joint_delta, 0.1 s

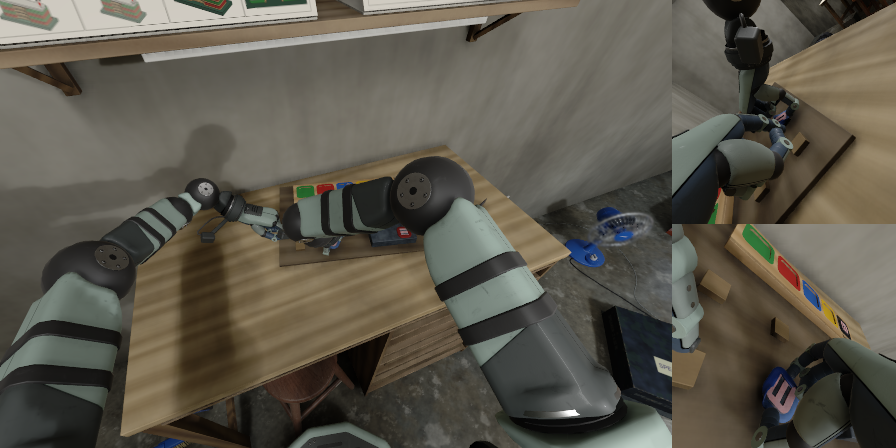R joints 111 -8 43 80 62 7 26, 581 -62 12, 3 -4 -100, 88 -47 4, 21, tips 13 16 90, 14 62 91, 5 37 58, -8 35 51. L joints 93 15 32 40 -41 -64 -68, 592 80 37, -5 -26 -96, 9 96 -26, 0, tips 27 -65 79, 24 -92 102, 5 -34 54, -8 -32 49. Torso joints 678. Base. Head -8 48. Camera 134 -9 589, 66 -9 -75, -14 -99 0

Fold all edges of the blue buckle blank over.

R523540487566427545430498t500500500i500498500m500500500r500500500 Lt500500500i501500500m500500501r500500500 B500500500
